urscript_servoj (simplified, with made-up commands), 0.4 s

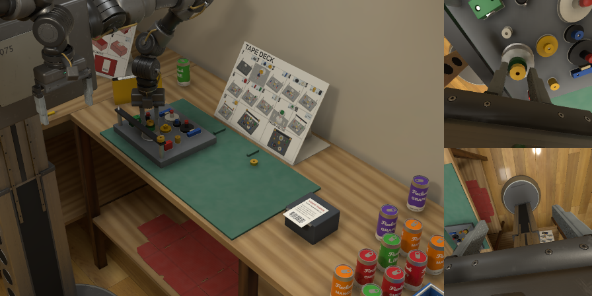R joints 130 7 -86 128 -69 35 -141, 316 -30 534, 0 0 -100, 0 -100 0, 110. L joints -37 84 -84 120 36 -30 25, -58 487 101, 0 0 -100, 70 72 0, 34. Torso joints 927. Base. Camera 1506 -687 1335, -59 57 -57, 70 72 0
right: servoj([2.2633, 0.1143, -1.5071, 2.2276, -1.2063, 0.6145, -2.4582])
right: rq_move(0)
left: servoj([-0.6406, 1.4714, -1.4606, 2.0981, 0.6235, -0.5286, 0.4436])
left: rq_move(176)
set_torso([0.927])
set_base([0.000, 0.000, 0.0000])

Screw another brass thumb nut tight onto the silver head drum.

left: servoj([-0.6619, 1.4710, -1.4346, 2.0976, 0.6160, -0.5255, 1.4983])
